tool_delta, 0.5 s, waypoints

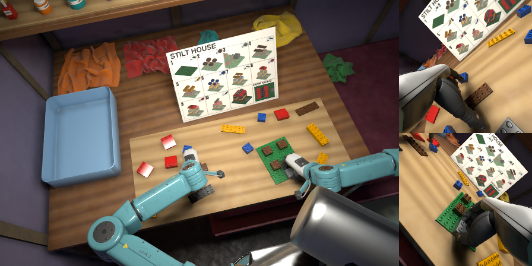R 262 1037 369, -1 100 1, -39 -2 92, 25, tips 14 25 124, 22 65 125, 5 65 124. L -86 1020 390, 1 100 0, 28 0 -96, 71, tips 15 12 123, 15 -105 124, 6 -43 75. Base. Camera 1851, -6 89 46, 100 7 0

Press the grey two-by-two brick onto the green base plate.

R499497502502500499486t504529490i499486495m500488495 L501498502500500500489t500487502i500506502m500500500 B500500500
